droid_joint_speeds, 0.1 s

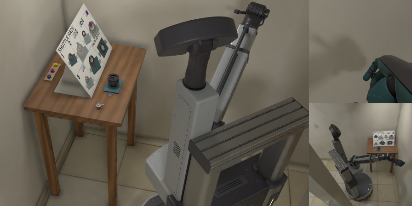R joints 57 117 91 2 -61 -2, 439 -555 339, 19 -27 -94, 55 -77 33, 25, tips 16 18 107, 17 78 105, 7 37 86, -9 31 78, -18 32 70. Torso joints 532. Base. Camera -723 744 1377, 60 -39 -70, -50 -86 6

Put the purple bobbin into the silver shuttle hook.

[0.00, 0.00, 0.000, 0.00, 0.00, 0.00, 0.73, 0.000, 0.000, 0.000, 0.000, 0.000, 0.000, 0.000, 0.000, 0.000, 0.000, 0.000, 0.000, 0.000, 0.000, 0.000, 0.000, 0.072, 0.179, 0.15]
